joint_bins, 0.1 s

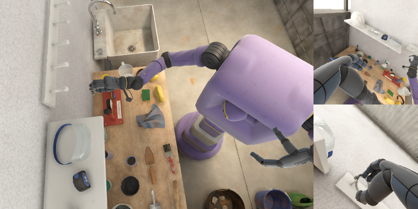R joints 5 47 15 108 -44 -41 72, 488 -611 646, 71 -66 -24, 20 -14 97, 35, tips 17 14 105, 26 65 106, 7 65 106. L joints 110 37 -50 109 -71 91 -68, 322 66 850, -27 -75 -61, -91 0 40, 83, tips 17 11 104, 26 -92 107, 7 -92 107. Torso joints 709. Camera 593 -167 1463, -25 -19 -95, -61 79 0

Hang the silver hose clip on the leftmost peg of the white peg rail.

136 129 125 121 119 129 134 60 128 128 128 128 128 128 128 128 128 128 128 128 128 128 128 128 255 128 128 128 128 128 128 128 128 128 128
